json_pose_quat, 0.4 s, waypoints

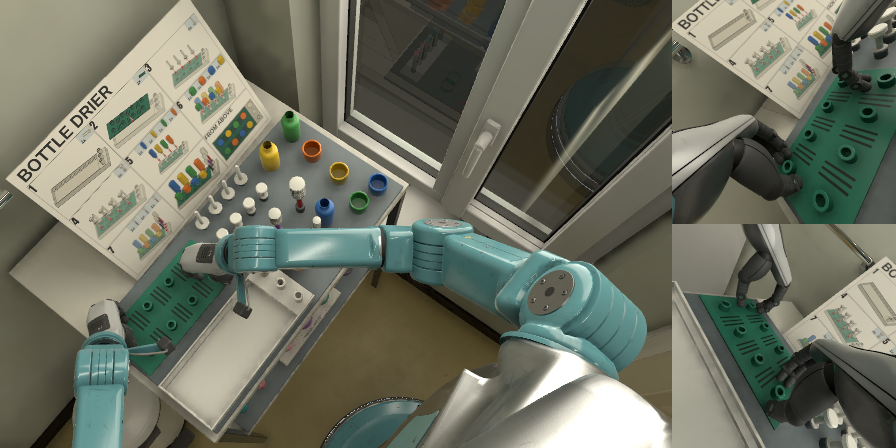R 553 -130 20, 0 0 -100, 96 27 0, 30, tips 15 24 124, 21 69 125, 4 69 125. L 622 30 19, 0 0 -100, -91 41 0, 28, tips 15 -25 124, 21 -68 125, 4 -69 125. Base. Camera 216 -3 1035, 18 -31 -93, -85 -53 1
{"right": {"position": [0.553, -0.130, 0.020], "rotation": [0.001, -0.603, -0.798, -0.001], "gripper": 0.030, "thumb": [0.015, 0.024, 0.124], "index": [0.021, 0.069, 0.125], "middle": [0.004, 0.069, 0.125]}, "left": {"position": [0.622, 0.030, 0.019], "rotation": [0.002, 0.543, -0.840, 0.000], "gripper": 0.028, "thumb": [0.015, -0.025, 0.124], "index": [0.021, -0.068, 0.125], "middle": [0.004, -0.069, 0.125]}, "base": [0.000, 0.000, 0.000]}

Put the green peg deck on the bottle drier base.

{"right": {"gripper": 0.019, "thumb": [0.015, 0.030, 0.124], "index": [0.021, 0.063, 0.125], "middle": [0.004, 0.063, 0.125]}, "left": {"gripper": 0.012, "thumb": [0.015, -0.034, 0.124], "index": [0.021, -0.059, 0.125], "middle": [0.004, -0.060, 0.125]}}
